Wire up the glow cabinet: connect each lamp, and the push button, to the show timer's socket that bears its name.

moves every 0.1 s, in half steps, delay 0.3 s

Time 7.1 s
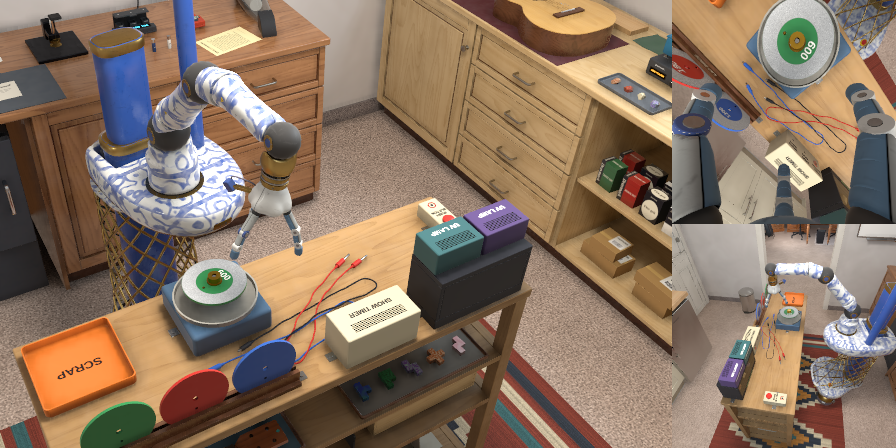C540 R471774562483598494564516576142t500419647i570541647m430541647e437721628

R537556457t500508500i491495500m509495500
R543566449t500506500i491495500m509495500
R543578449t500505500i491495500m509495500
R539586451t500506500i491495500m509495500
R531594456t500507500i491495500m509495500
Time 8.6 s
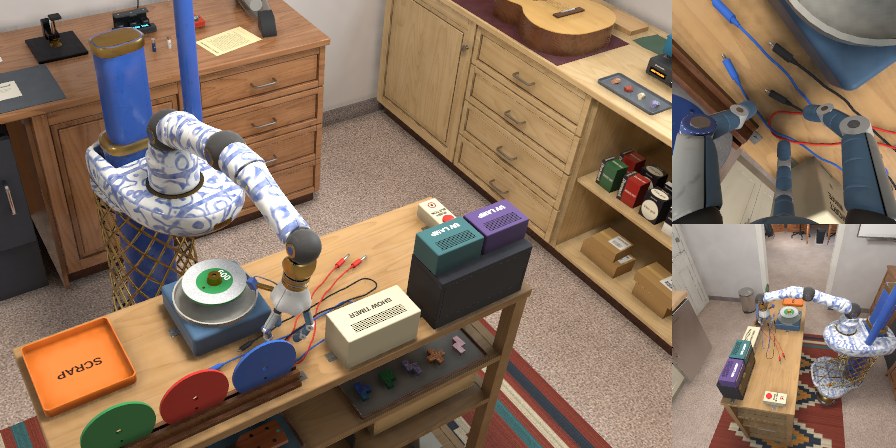C540 R482829544483598494564516575049t500461647i525515647m475515647e449755609

Rt500512500i497498500m503498500
Rt500501499i496497498m504497498
Rt500504498i491494496m510494496
Rt500504500i500500501m501500500
Rt500505499i497499499m503499499
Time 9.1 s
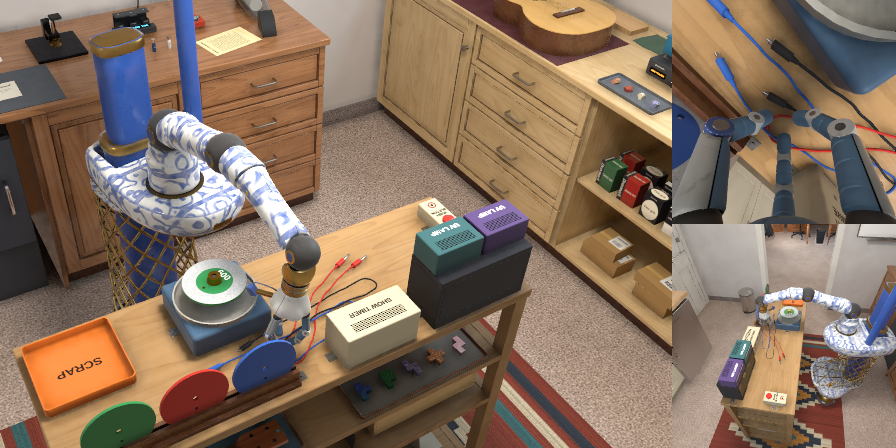C540 R482831543483598494564516575024t500478647i517510647m483510647e449755609

Rt500508497i492496496m507496496
R504504494t500498501i502502501m497501502
Rt500498502i506503503m495503503
Ri507504503
Rm497502501
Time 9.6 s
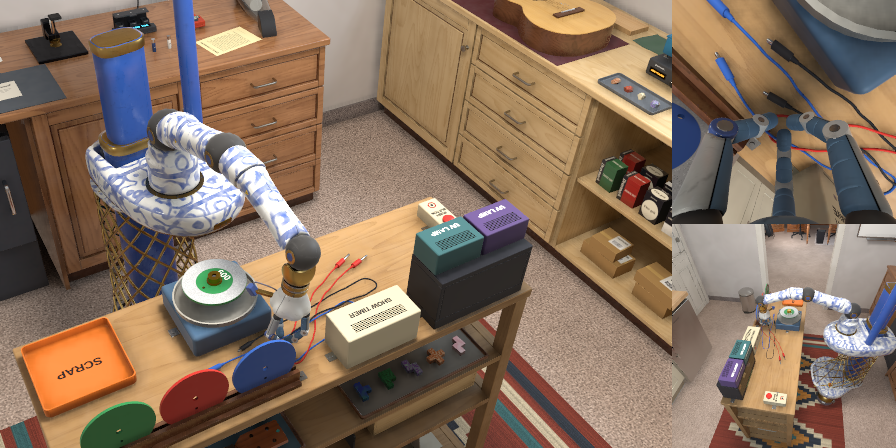C540 R482831543483598494564516575008t500485644i508505643m491505643e449755609

hold
hold
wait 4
R494508488490500508500
R484514484478498518500
R480518484472498524500
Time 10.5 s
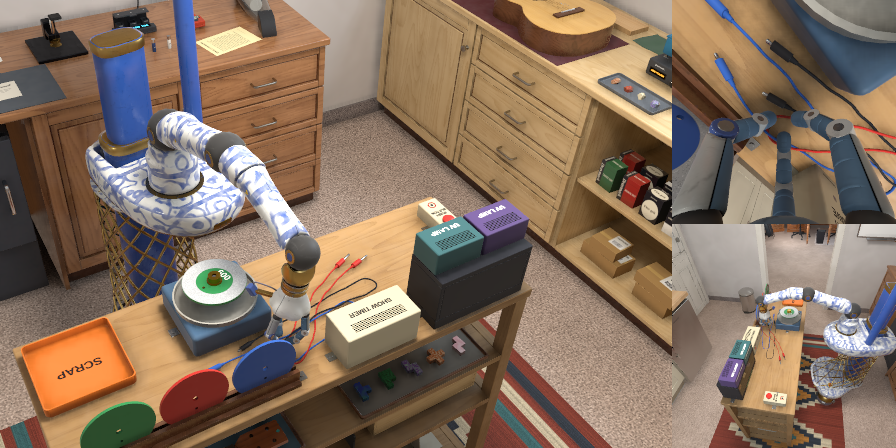C540 R482831544483598494564516575021t500481646i516509646m484509647e449755609

R482518484472498524500
R486522488476500522500
R494526492478500520500
R502526494486500512500
R504520494
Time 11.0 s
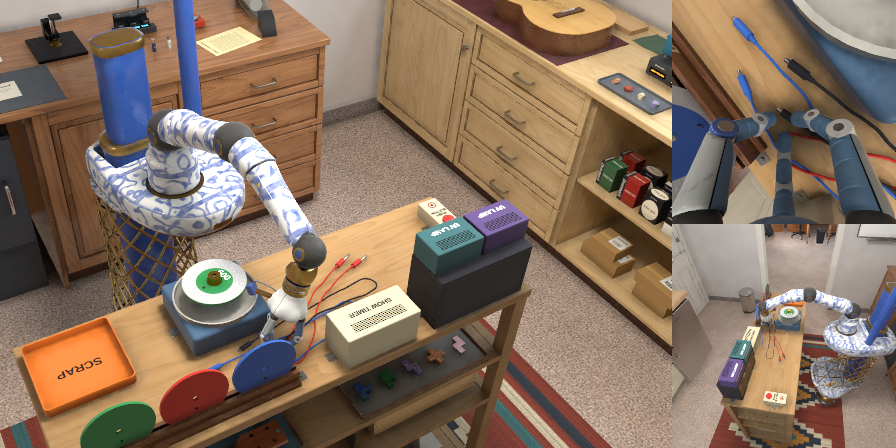C540 R476835540467590473558542570021t500481646i516509646m484509647e455751616

R506512496
R510506500
R514502506
R516502510
R518502510
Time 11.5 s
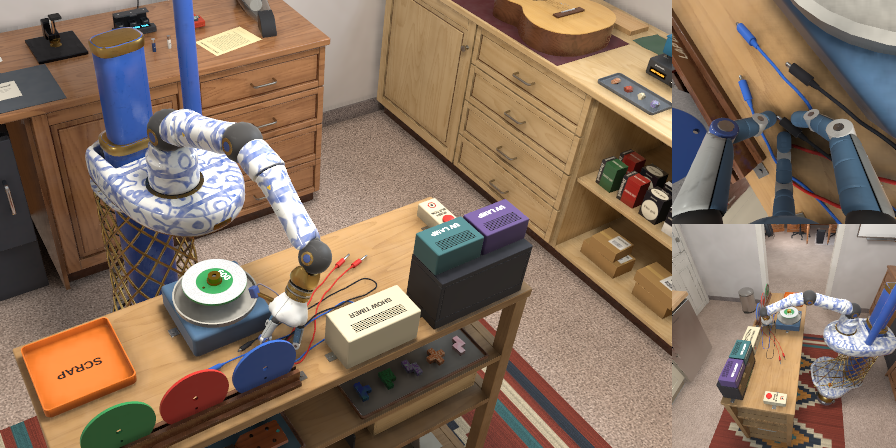C540 R476839541462587467556550567021t500481646i516509647m484509647e458753618

R516504510
R510502502504500498500
R504500494510500494500
R498498488516500488500
R496496486520500484500
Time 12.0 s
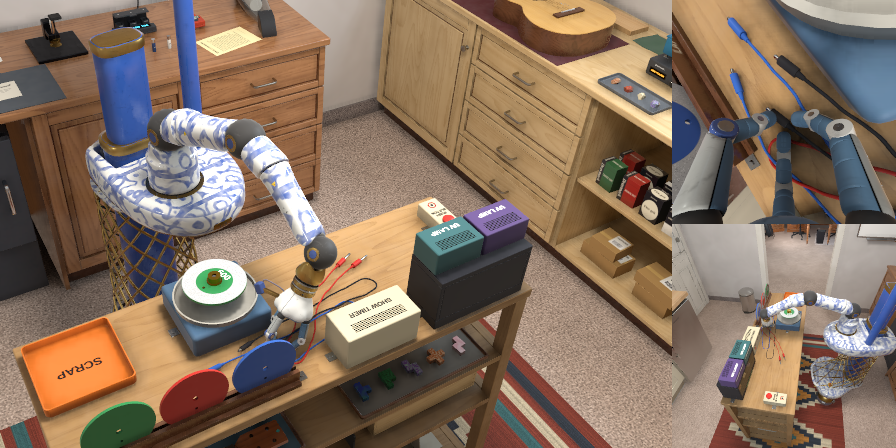C540 R479839544462587467556549567021t500481646i516509647m484509647e460752619

R496496486520500482500
R498500486518500484500
R500508488512500490500
R502516492
R504514494
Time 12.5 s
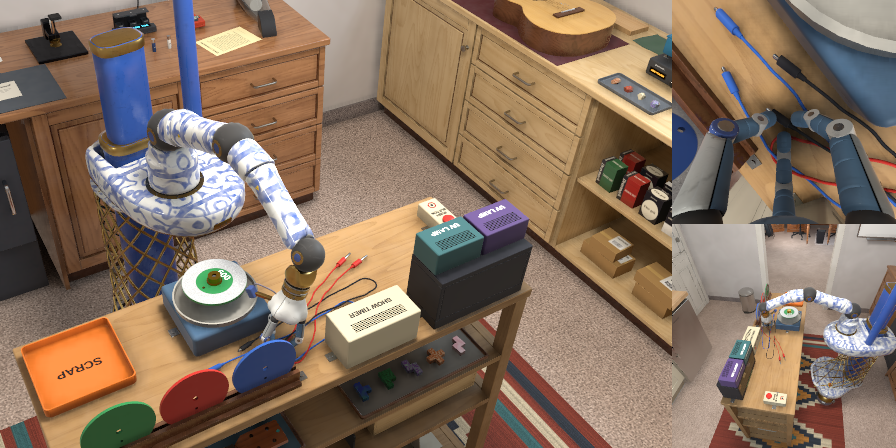C540 R478837543474595482561530573021t500481646i516509647m484509647e452752612

hold
hold
hold
hold
R504506494
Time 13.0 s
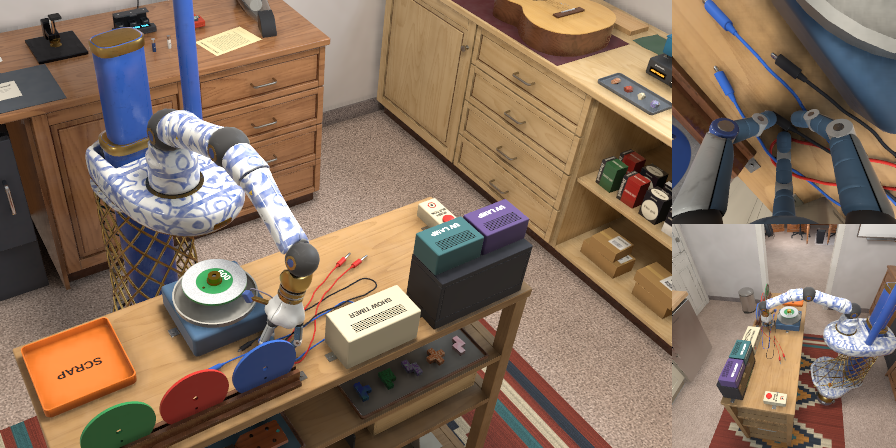C540 R478839543476596484561527574020t500481646i516509647m484509646e451753611

R504508494t500501500
hold
hold
Rm499501501
hold
R502508492t500500501
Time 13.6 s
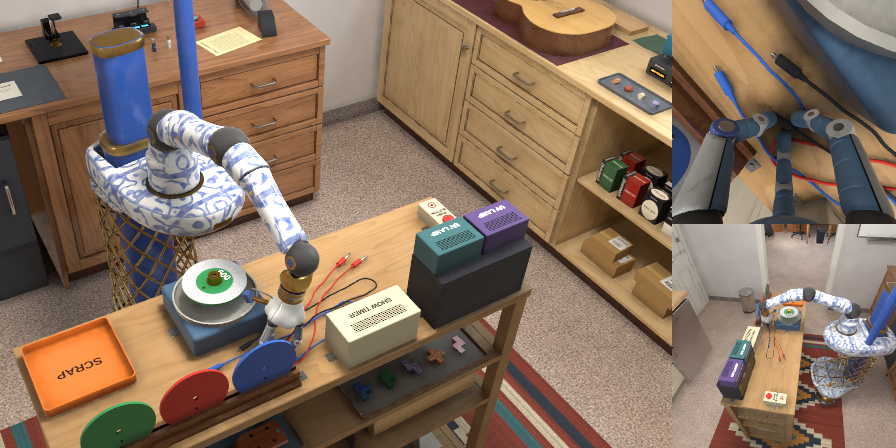C540 R478839543476596484561527574020t500482646i516509646m485509646e451753611

R502510492m498501501
R502510492
R502510492m498500501
R500510490t500499500
Rm497500501
R500510490t500498500
R500510490m497499501
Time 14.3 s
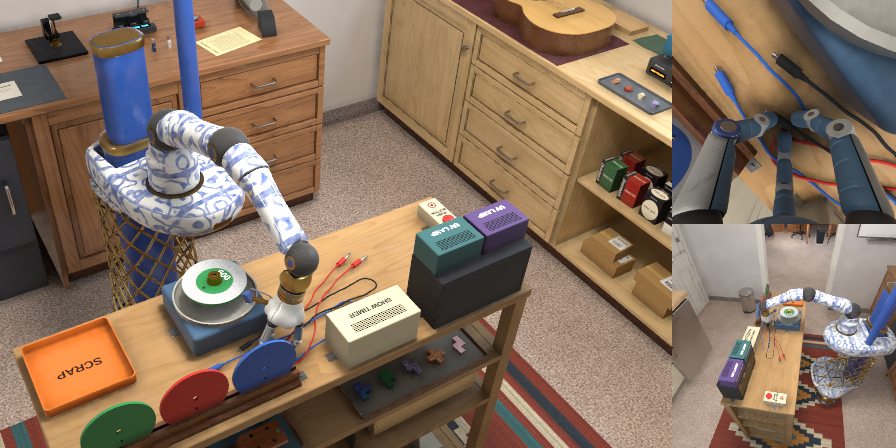C540 R477839542476596484561527574019t500483647i516509646m485510646e451753611

R500510490
R500510490t500498501
R500510490m496498501
R498510490
hold
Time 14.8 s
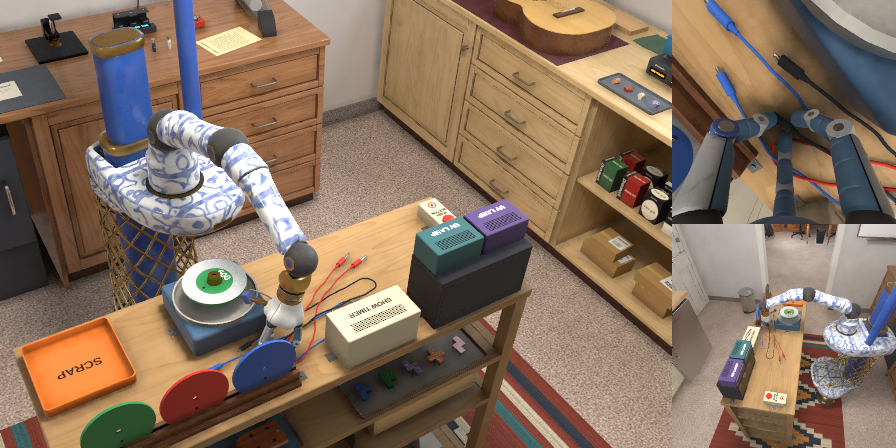C540 R477839542477596484561527574020t500482646i516509646m485510646e450753611

R500510490
hold
hold
hold
Rt500499500i496498500m503497500
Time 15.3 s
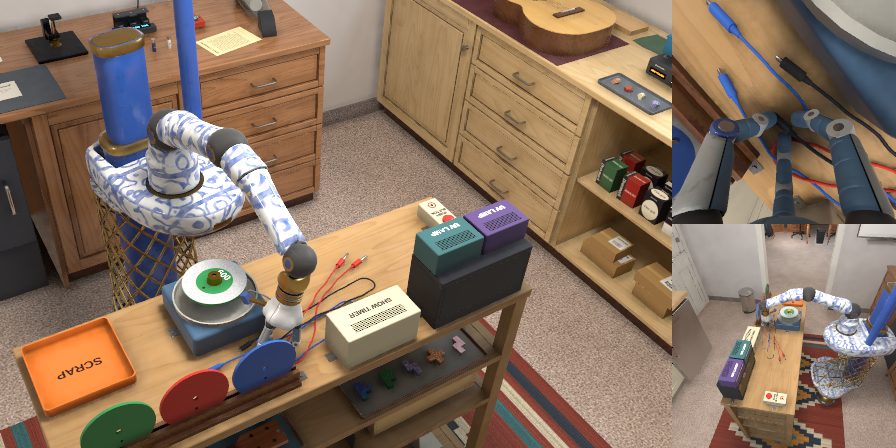C540 R477839541477596484561527574020t500482647i516509646m484509646e450753611

Rt500499500
Rt500500501i496497500m504498500
Rt500499501i496497500m504498500
Ri495497500m504498500
Rt500505498i492496496m507496496
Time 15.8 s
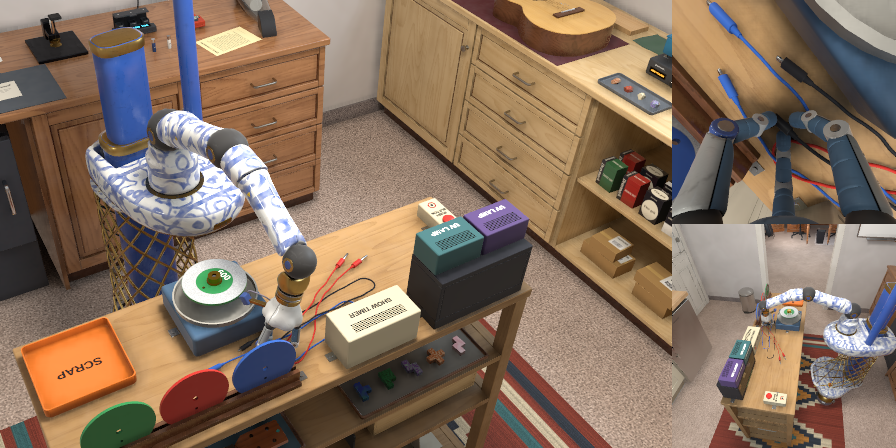C540 R476839541476596484561527574015t500482646i512507647m487507646e450753610

hold
Rt500506498i493496495m507497496
Rt500506498i492495495m508496496
Rt500507498i491495495m510495495
R506504494498500504500t500507497i490494494m511495494
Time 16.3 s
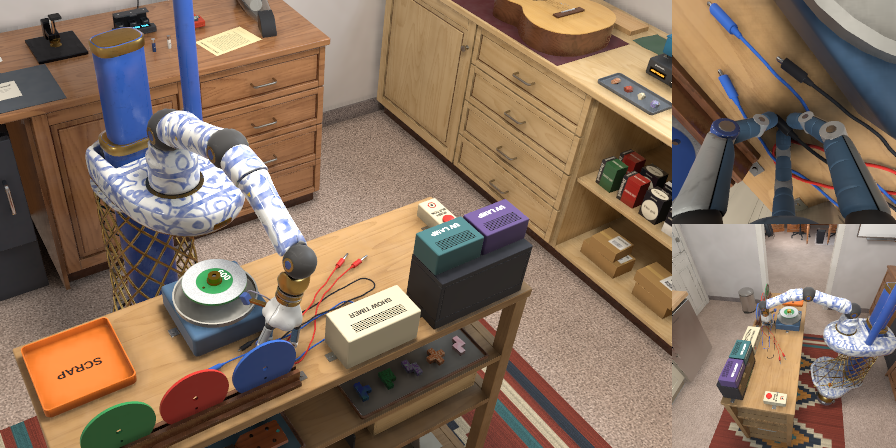C540 R476839541476596484561528574012t500483646i511506647m488506646e450753610

R508500494490500510500t500508497i489493493m512494494
R512496494482500516500t500509496i488493492m512493493
R512490494478500518500i487493492m513493492
R512482494478500520500t500509496i486494492m514493492
R514474492476500520500t500510495i485493491m516493490
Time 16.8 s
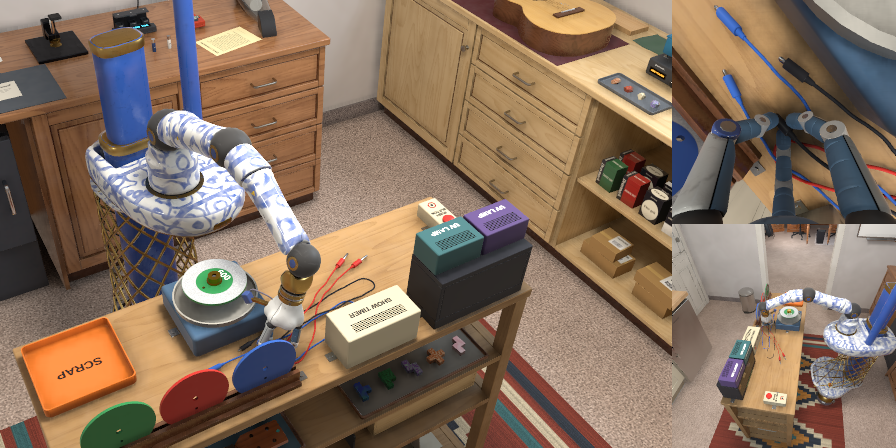C540 R477839541472594479560534572010t500485646i510505646m489505646e452753612

R514470494476500520500i484493491
R512468494478500518500t500511494i483492489m518492489
R510474494484500514500i482492489
R508488494492500508500t500512494i481491488m519491488
Rt500512494i480491487m520490487
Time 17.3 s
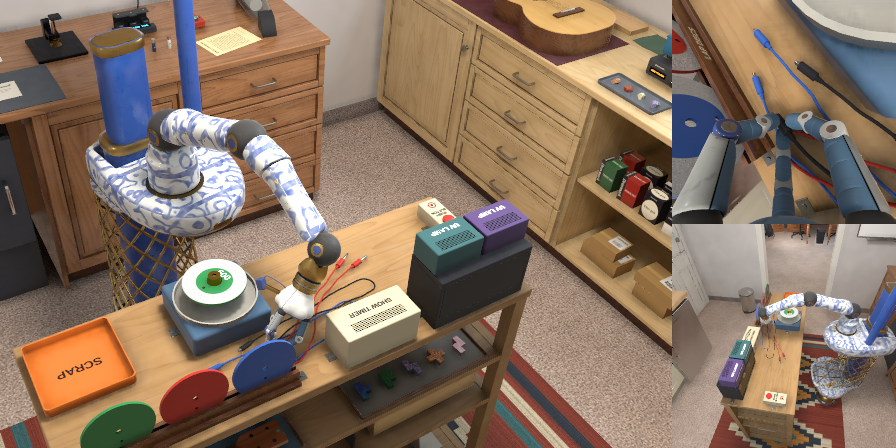C540 R478832540457581461552558563009t500486645i510505646m489505646e460753620

Rt500513493i479491486m521490486
Ri478490485m522489484
Rt500514492i477490484m523489483
Rt500515492i476489484m524489483
Rt500515491i475489482m525488482
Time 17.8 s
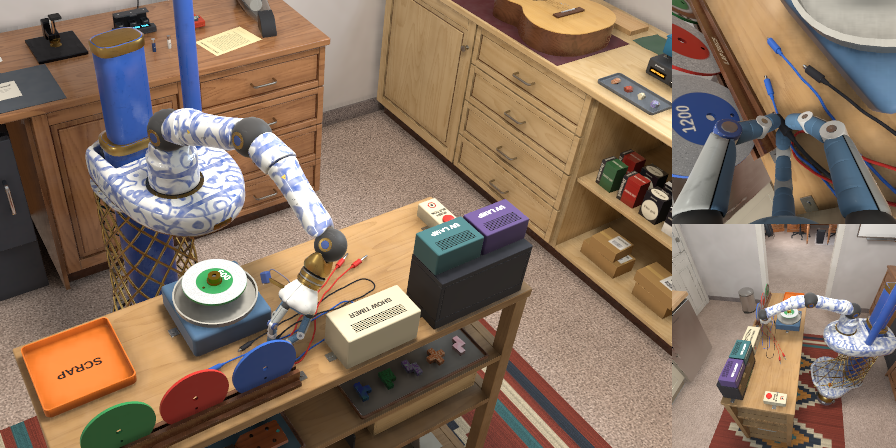C540 R478829540453577457549563560008t500487645i510505645m489505645e463753623

R504504494
Rt500517490i473488481m527488480
Ri473488480m528487479
Rt500517490i472487479m529487478
Rt500518489i471487478m529486477
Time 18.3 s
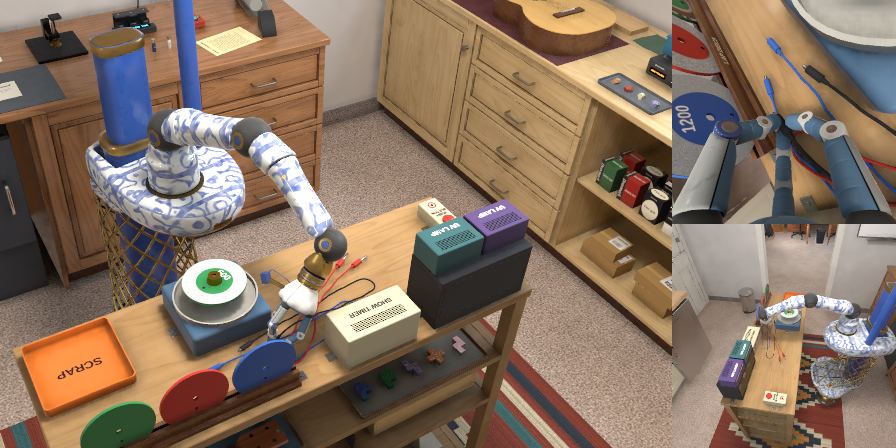C540 R478829540453577457549563560007t500488644i510505645m490505645e463753623

Rt500519489i470487477m530486476
Rt500519488i469486476m531485475
Rt500520488i468486475m532485474
Rt500520487i468485473m533484472
R506502494i467485472m533484471
R506496496t500521486i466485471m534484470
R508488498500498500500t500522486i466484470m535484469
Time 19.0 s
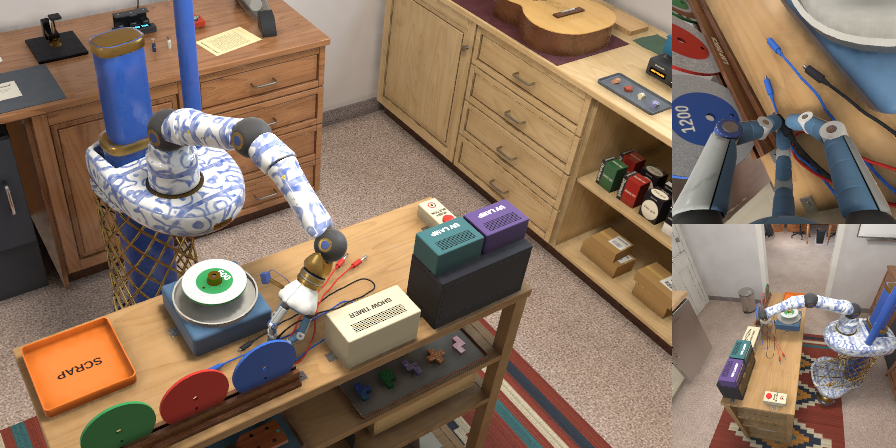C540 R478829540453577457549563560007t500488644i509505645m490505645e463753623

R518462506496490500500t500522485i465484469m536483468
R530438516494484498500i464483468m536483467
R543424535492478496500t500523485i463483467m537482466
R557420549490472496500
R571428561488470494500
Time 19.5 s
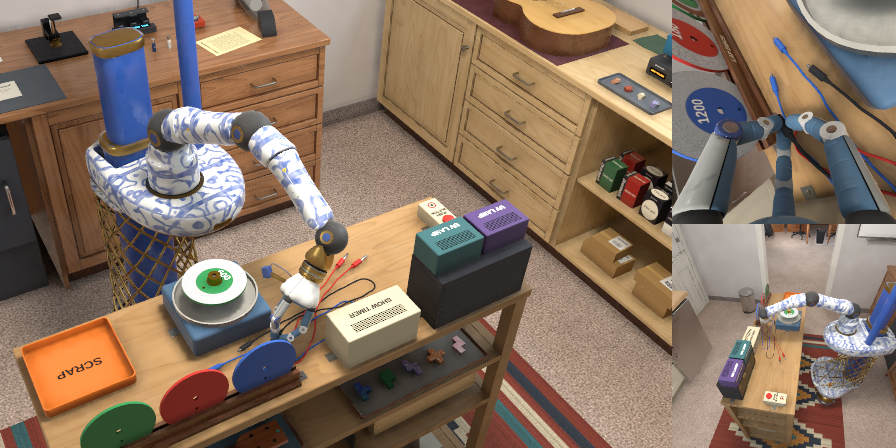C540 R481823541456576453547564561006t500489643i509506645m490506645e463749625

R583436571490472494500
R587446575492474494500t500522485i463483466m537482464
R591454577492474494500
R595460582492476494500e487452580
R595464582492478494500
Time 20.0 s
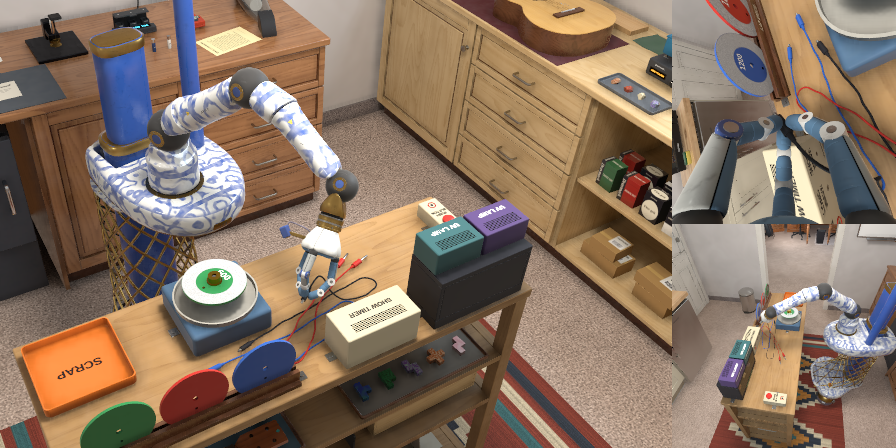C540 R500803558475573436534568565006t500489643i509506645m490506645e461729644

R597470582494478492500
R597474582494478492500
R597478582494478494500t500521486m538482464
R595482580494480494500
R597484580494478492500
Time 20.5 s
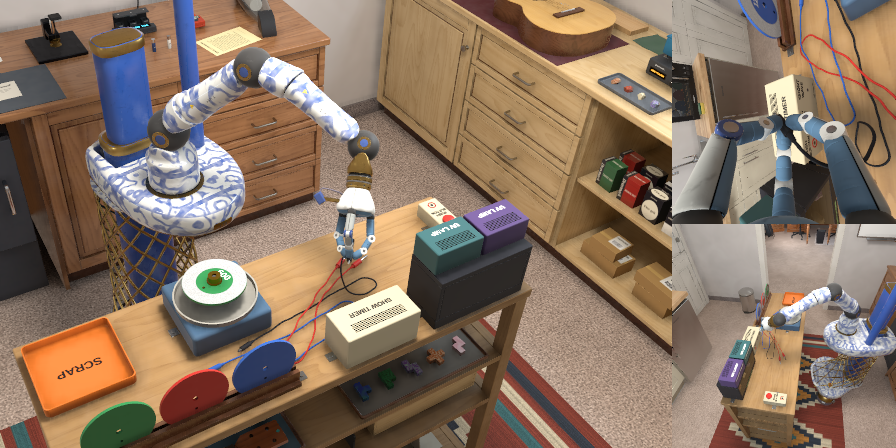C540 R525793580495569428524571567006t500489643i509506645m490506645e463725658

R599486582496478492500
R601488582496478492500
R603492582494478490500t500521487i462483465m538483463
R603496580494476490500
R603498578496474490500
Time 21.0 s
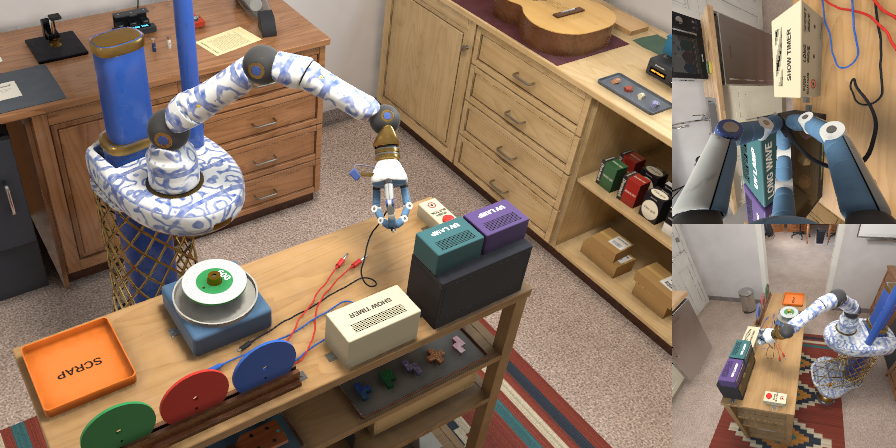C540 R550788602513566426516572567006t500489643i509506645m490506645e468729666

R601502574496474490500
R601506570496474490500
R601510568496472488500
R599514560496472488500
R595520548498472486500
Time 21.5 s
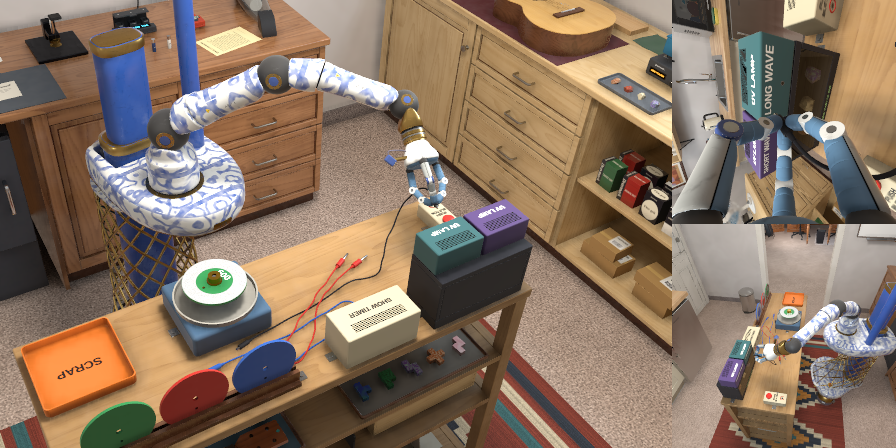C540 R576787623534561429507574567006t500489644i509506645m490506645e477741672

R589528535498472488500
R576530519498476490500
R560532507498484492500t500520487i462484464
R542526499500490494500
R528516496
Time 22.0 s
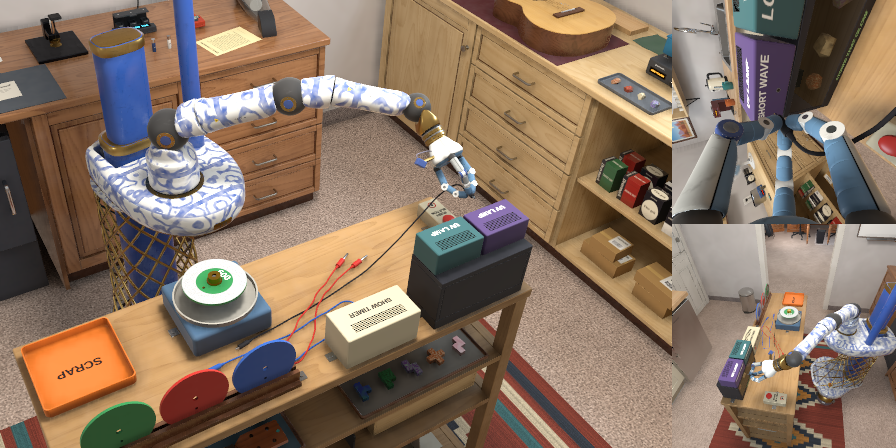C540 R596792634554556437500575566006t500489644i509506645m491506645e483754673

R520506496
hold
hold
hold
hold
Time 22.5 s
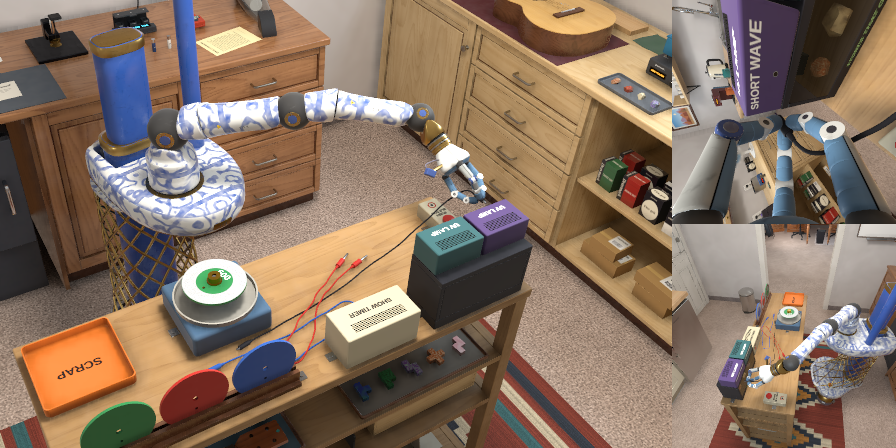C540 R602796635560554440499575566006t500489644i509506645m491506645e486764672

hold
Rt500519488i461485464
R514500500
hold
hold
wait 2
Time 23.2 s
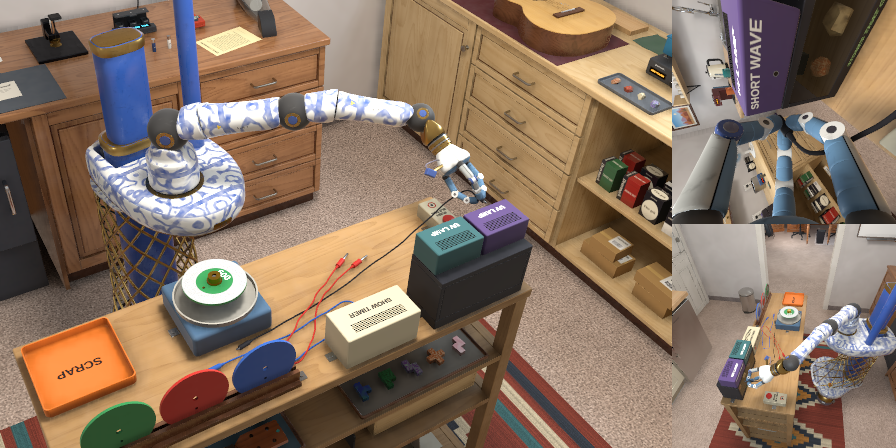C540 R602796635560554440499575566006t500489644i509506645m490506645e486764672

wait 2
R504506490498502500500
R494510480496504498500
R481514466496508498500
R473518456496510498500
R483516460496508498500t500518489
R500510474
hold
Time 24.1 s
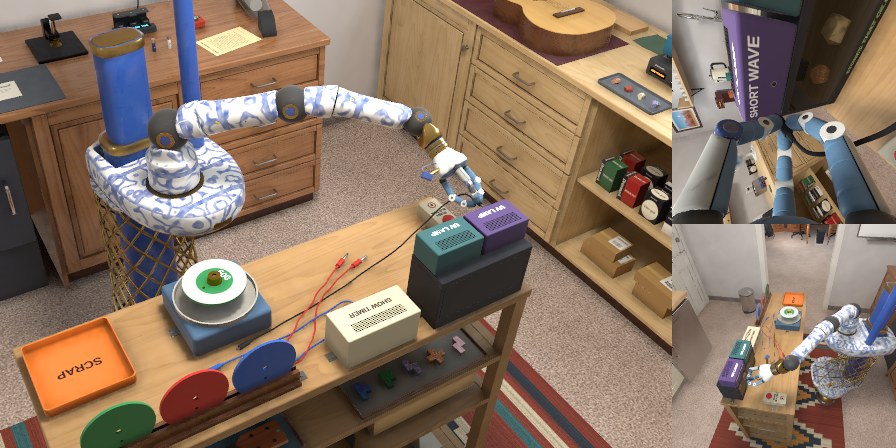C540 R598798630558551437502577564006t500489644i509506645m490506645e483755673

hold
hold
hold
R508502498
hold
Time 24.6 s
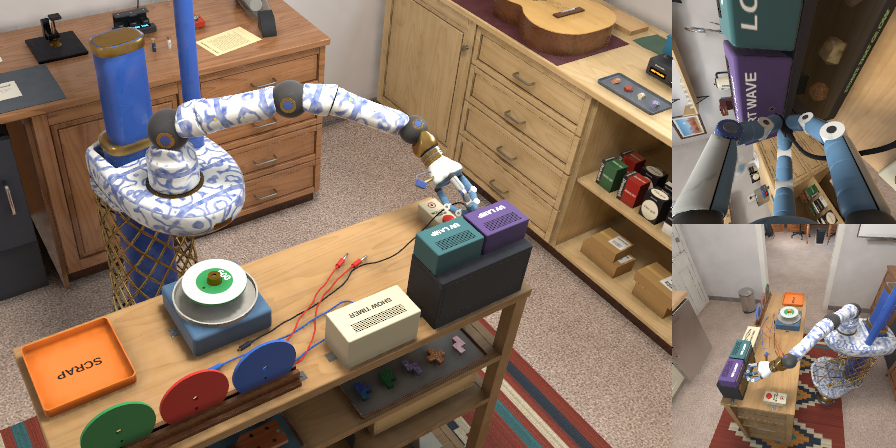C540 R596799625557550435505578563006t500489644i509506645m490506645e483755672

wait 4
R510504494500498500500
R514504488500496502500t500517490i460486464
R514504486
R514504490
R514502494
R512502492
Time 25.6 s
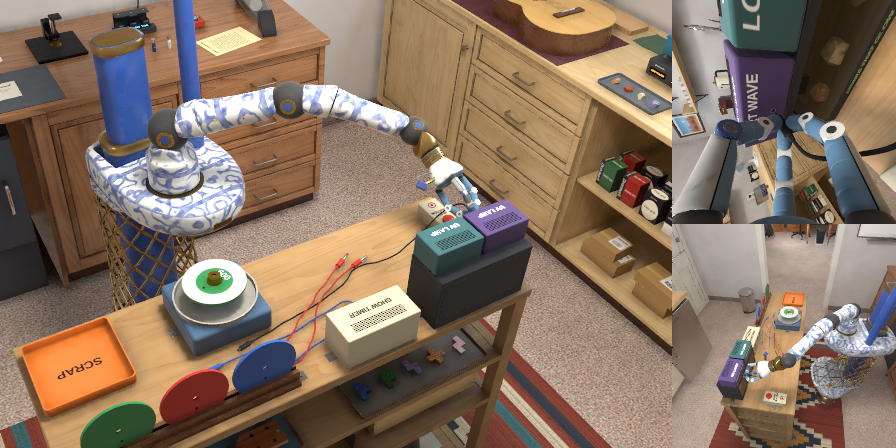C540 R597799623558550436503578563006t500489644i508507645m490506645e484756670

R512502492t500515491i463486467m537485467
R512502494t500509495i468490475m532489474
R512502494t500508496i469490477m531490476
R512502494m535487471
Rt500510495i468489475m536486469
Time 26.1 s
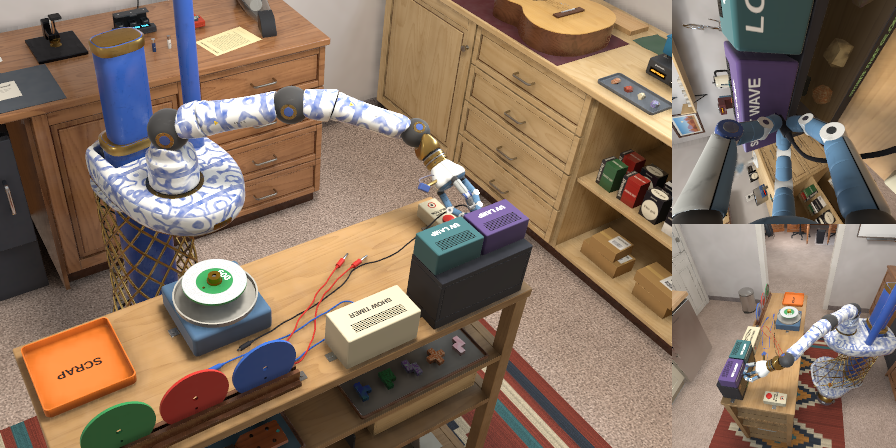C540 R598799622558550436503578563006t500489644i508507645m490506645e484758669

R512504494500500500500t500514493i465486470m538485465
Rt500517490i463484466m539483461
R510504496t500518489i462483464m540483459
Rm538484463
Rm538485466
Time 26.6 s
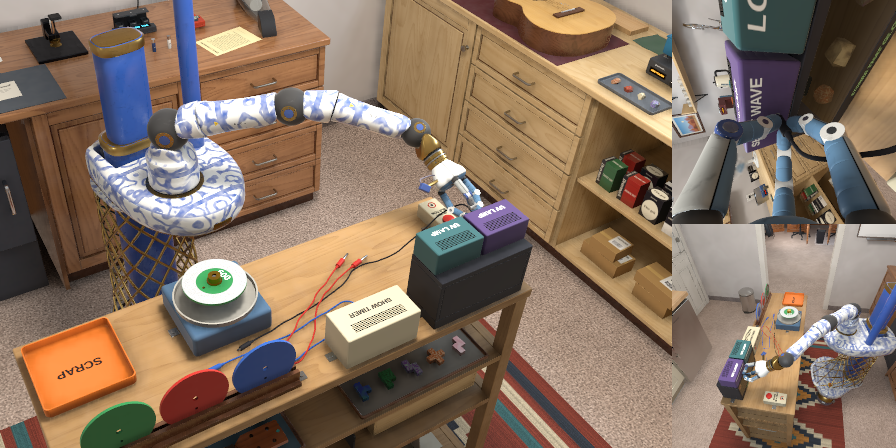C540 R598799622558550436503578563006t500488644i508507645m491506644e484759669

hold
hold
R514506496
R516508494
R516508492
R516506490
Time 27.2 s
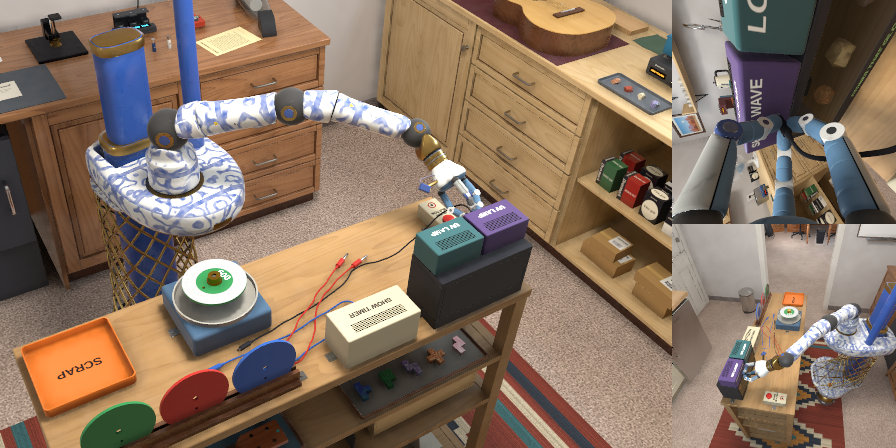C540 R598799622558550436503578563006t500489644i507507645m491506644e484759669

hold
hold
R514508494t500513493i470484475m530485476
R512508498t500504498i488495493m512496494
Rt500499500i500501500m501500500
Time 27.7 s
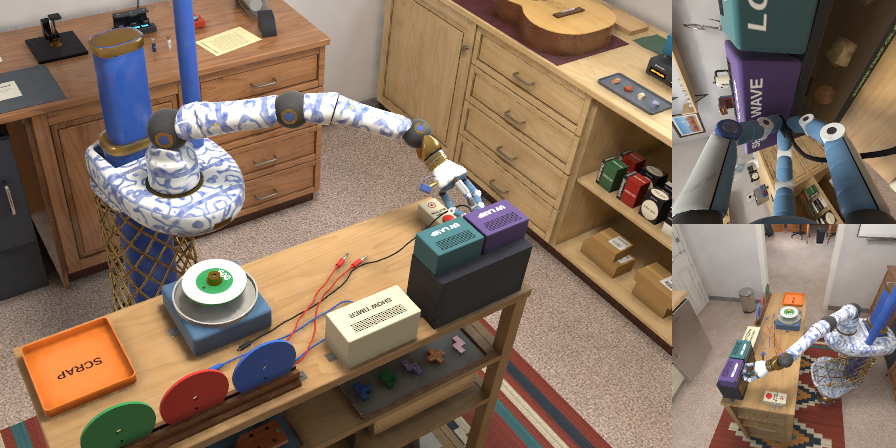C540 R599799621558550436503578563006t500489643i507508645m491506644e485761668

R512506496i501501500m500501500
Rt500498500i500501499m500501499
Rt500497500i500500499m499500499
Rt500493501i505502499m496502499
Rt500490502i509503500m493503501
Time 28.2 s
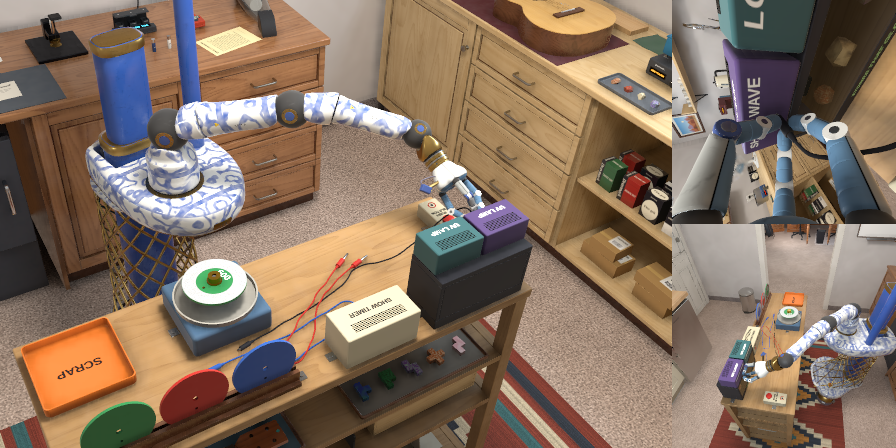C540 R599800622558550436503578563011t500488643i510509646m488508645e485761668

Rt500493503i509502501m493503502
Rt500497502m496502502
R506500504500498500500i502500501m498501501
R502498508500496502500t500499501
R500496512500494502500
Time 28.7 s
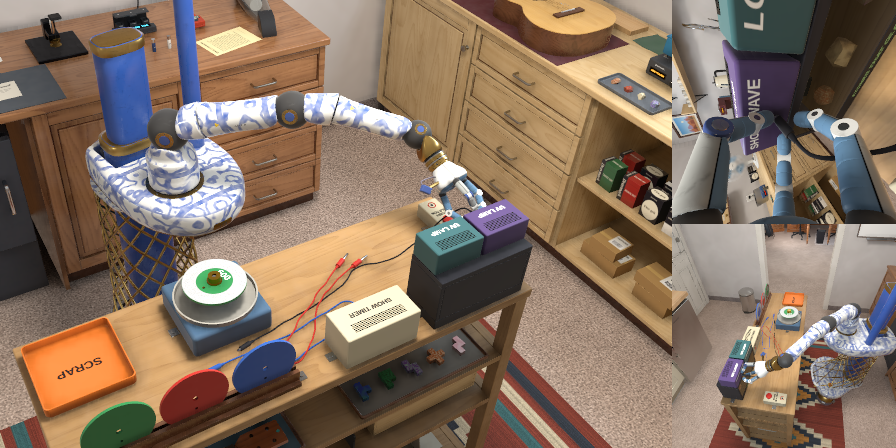C540 R599800621558550436503578563027t500478646i518512646m482511646e485761668

R498500512
R496500512502496502500
R496498512500496502500
R500500506500496502500
hold
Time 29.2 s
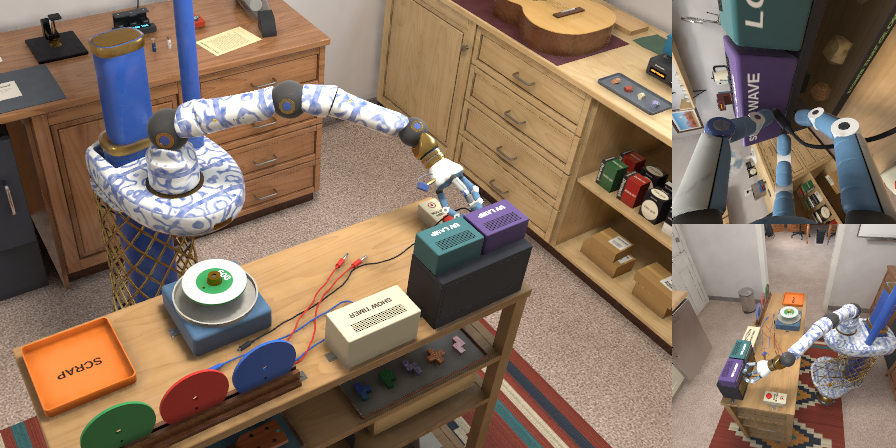C540 R597799624560550437500578563029t500477647i520512646m481511646e483755670

hold
R508502500
hold
hold
hold
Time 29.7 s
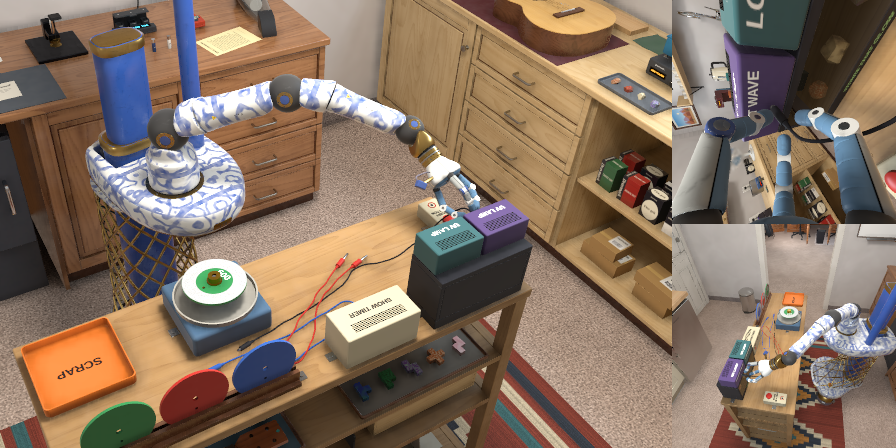C540 R595798625561551439498578563029t500477647i519512646m481511646e482751671

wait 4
R510504496
R512506496
R512508496
hold
hold
hold
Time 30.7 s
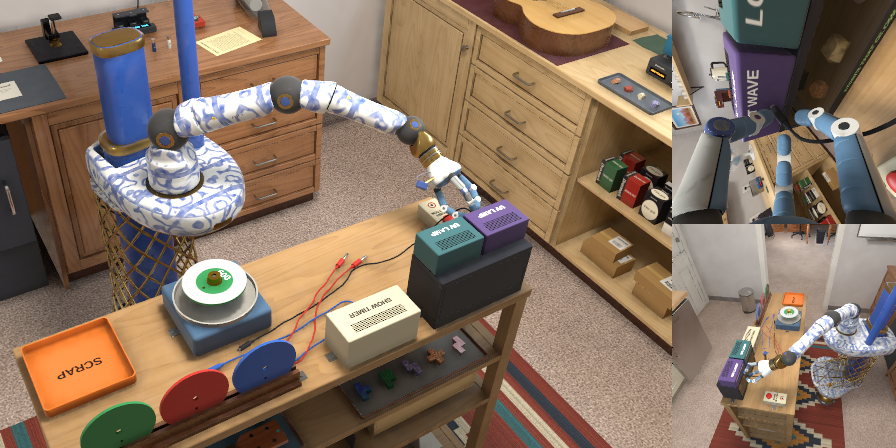C540 R596799625561551439498578563029t500477647i519512646m481511646e482752671

hold
Rt500504500i492495500m509495500
Ri491494500m509494500
Ri490494499m510494499
Ri489494497m510494497
hold
Ri488493495m509495497
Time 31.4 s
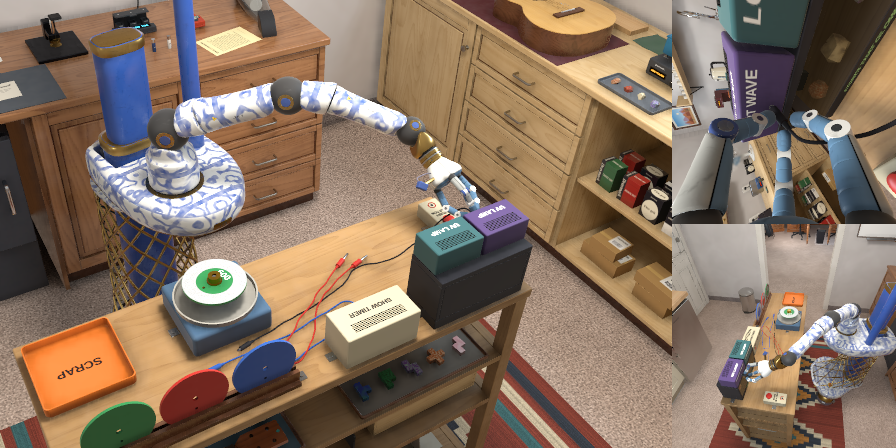C540 R596799625561551439498578563014t500481647i512507647m489506647e482752671

Ri487493494m513495494
Ri485493493m516495493
R508502496i483494490m519496490
Ri480495488m521498488
Ri479497488m522500488
